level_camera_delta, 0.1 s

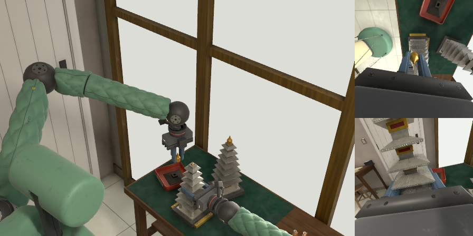R 44 1166 1239, -69 0 73, 73 0 69, 64. L -6 1038 1258, 0 100 0, 87 0 50, 21. Camera 1314, 0 56 83, 100 1 0

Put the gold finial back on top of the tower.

R500501498500500500524 L525467488500477500479
